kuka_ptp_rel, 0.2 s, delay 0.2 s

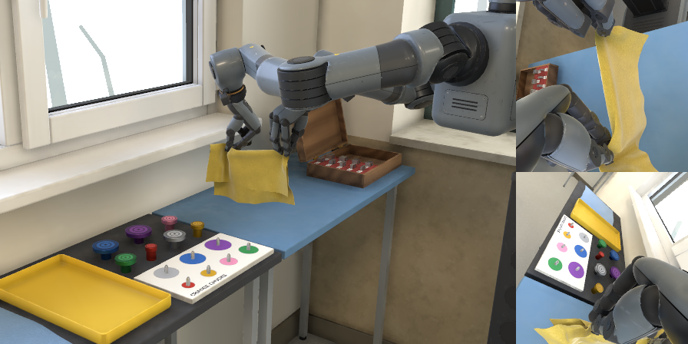R joints 57 3 -66 97 41 -67 11, 416 276 194, 14 2 -99, 15 99 4, 0, tips 15 39 124, 23 46 124, 6 48 125, -14 43 56. L joints 40 72 -40 103 97 -76 -97, 568 297 171, 44 11 -89, 50 80 35, 0, tips 14 -37 124, 23 -47 124, 6 -46 124, -14 -43 56. Torso joints 659. Base. Camera -543 1459 618, 63 -71 -30, -74 -67 3

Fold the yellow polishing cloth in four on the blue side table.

R: PTP_REL {A1 -2.47, A2 2.17, A3 -1.10, A4 1.42, A5 -1.23, A6 1.84, A7 -0.65}
L: PTP_REL {A1 -0.10, A2 -2.03, A3 -1.35, A4 0.02, A5 -1.91, A6 0.89, A7 0.37}
